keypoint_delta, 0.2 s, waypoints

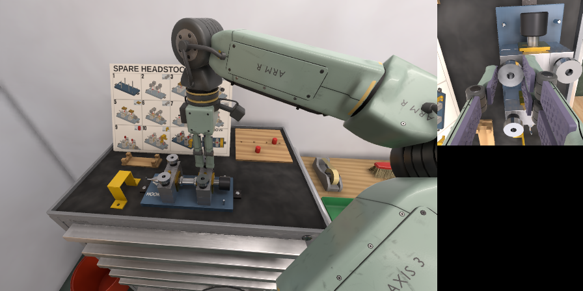R -31 279 321, 0 100 0, -13 0 -99, 28. Base. Camera 1348, 0 61 80, 100 0 0

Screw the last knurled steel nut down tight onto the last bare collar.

R500500499499500490501500510 B500500500
